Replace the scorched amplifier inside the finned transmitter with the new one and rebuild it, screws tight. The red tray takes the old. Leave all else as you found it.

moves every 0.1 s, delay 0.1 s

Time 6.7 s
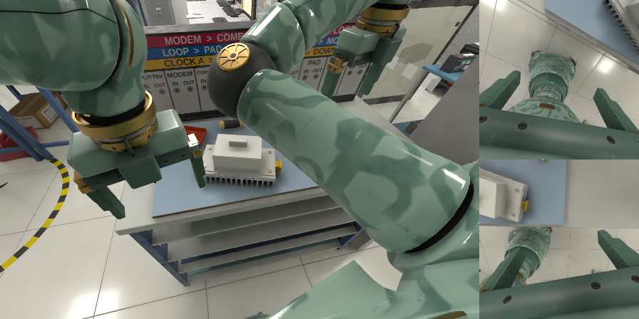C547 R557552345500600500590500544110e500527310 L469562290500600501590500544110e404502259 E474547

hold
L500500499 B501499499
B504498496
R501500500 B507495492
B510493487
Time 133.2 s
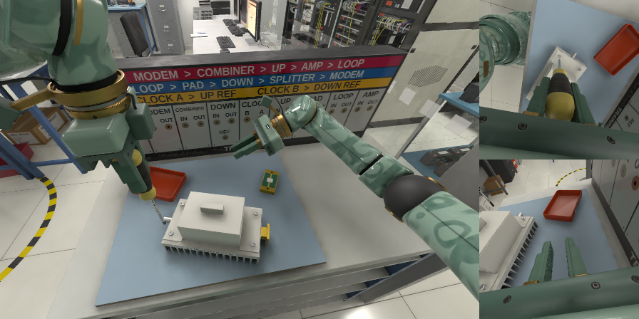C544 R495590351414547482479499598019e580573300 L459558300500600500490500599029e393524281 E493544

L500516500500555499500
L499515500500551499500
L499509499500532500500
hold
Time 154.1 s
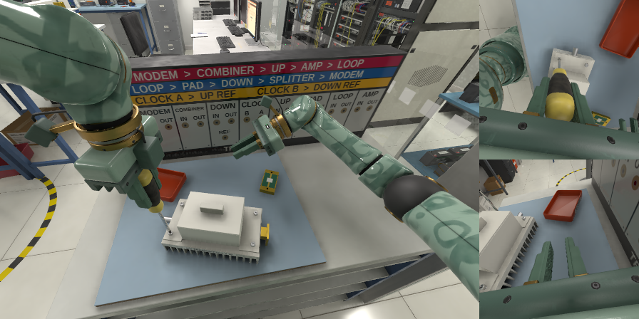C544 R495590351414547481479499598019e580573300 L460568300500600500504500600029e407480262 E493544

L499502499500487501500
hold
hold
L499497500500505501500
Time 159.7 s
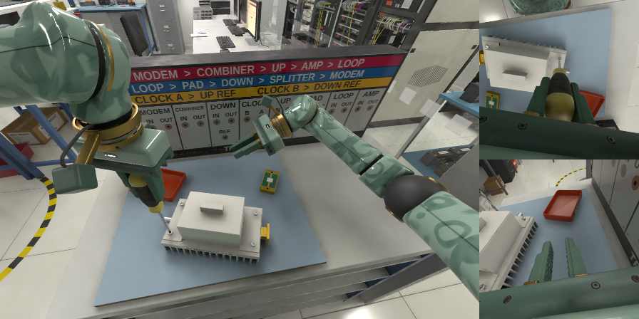C544 R495589351414547481479499598019e580573300 L460567300500600501402500520029e391519278 E493544

L499502499499444500500
L500502499499444500500
L500502498499444500500
L500502498499444500500
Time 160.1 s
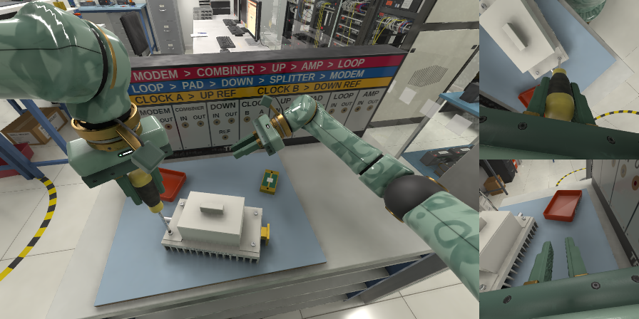C544 R495589351414547481479499598019e580573300 L459567300500600501426501433029e391510275 E493544

L500502498499444500500
L500502498499444499500
L500502498499444499500
L500502499499443500500
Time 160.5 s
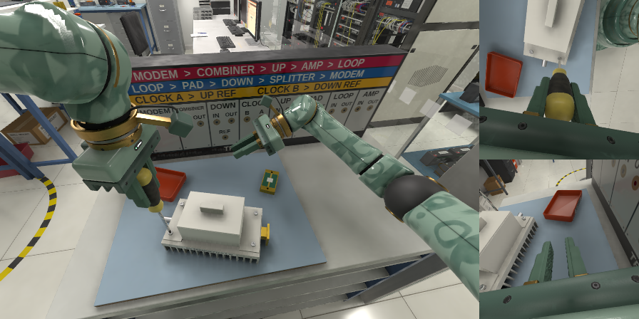C544 R495589351414547481479499598019e580573300 L459567300500600501499501400029e393501272 E493544

L500502499499444500500
L500502499499444500500
L500502498499444500500
L500502499500444500500e508487495
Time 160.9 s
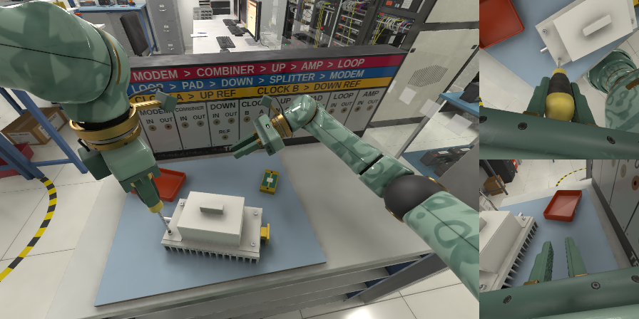C544 R495589351414547481479499598019e580573300 L459567299500600501565500424029e397492268 E493544

L501502499500444500500e503496499
L500502499499444500500e500502502
L500502500499444500500e499503502
L500502499500444500500e500501501
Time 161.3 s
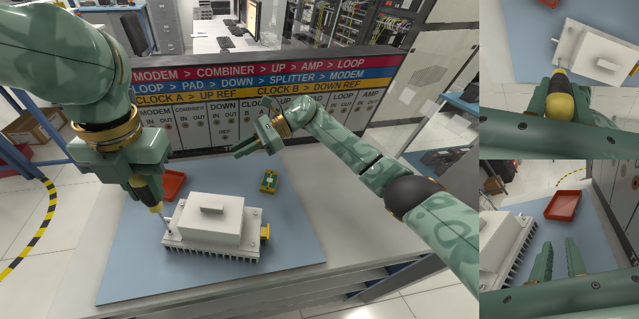C544 R495590351414547481479499598019e580573300 L459568299500600501600500507029e399489267 E493544

L500502499500444500500e501499500
L500502500500444500500
L500502500499444500500
L500502500499443501500e518481491
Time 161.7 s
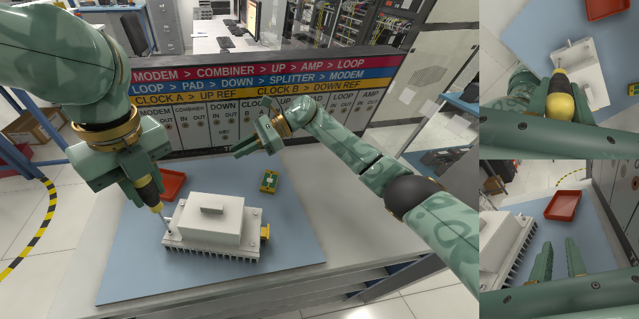C544 R495590351414547482479499598019e580573300 L460568299501600501563499578029e400487266 E493544

L500502500500444501500
L500502499500448501500e537469483
L499502499500466501500e534473484
hold
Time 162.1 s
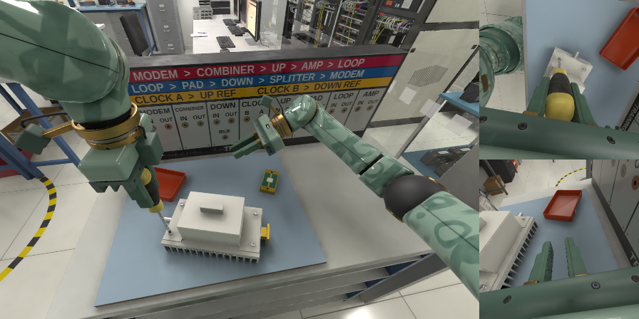C544 R495589351414547481479499598019e580573300 L460567299501600500487500599029e411476260 E493544

hold
L498502500
hold
L499501500500504501500
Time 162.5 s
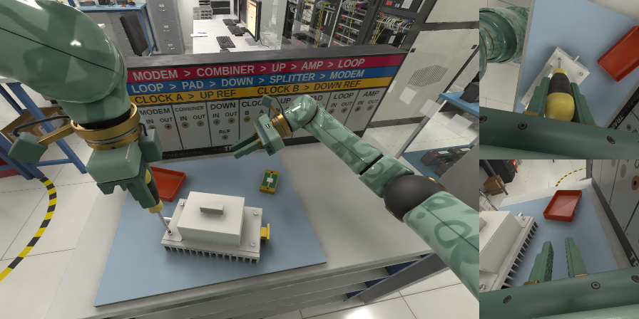C544 R495589351414547481479499598019e580573300 L460567299501600500476500597029e414474258 E493544

L499499500500509501500
L499494500e489505503
L498486499
L495476499500501500500
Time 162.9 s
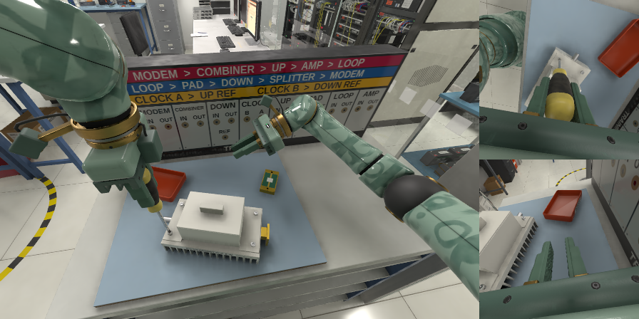C544 R495589351414547482479499598019e580573300 L460566299500600500484500599029e412475259 E493544

L489471499e483500485
L472480498e469508484
L455491498e457518483
L447498497e452525482
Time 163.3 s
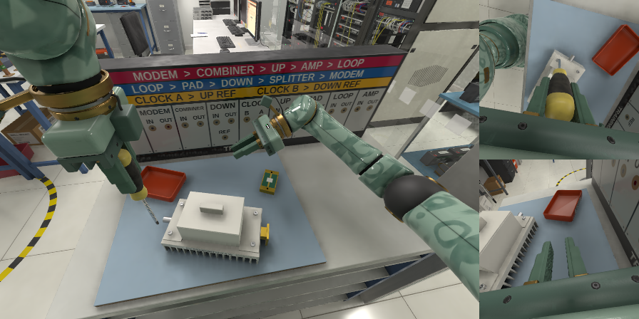C544 R495590351414547481479499598019e580573300 L453557299500600501485499599029e403476253 E493544

L446500497e453530482
L448500497e456533481
L450500498e462535481
L458500498e472530484
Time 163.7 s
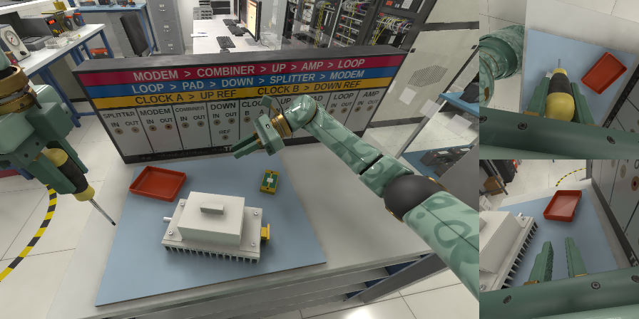C544 R495589351414547482479499598019e580573300 L433556298501600501485500599029e383489245 E493544

L469500498e481522488
L484499499e491511495
hold
L500500500
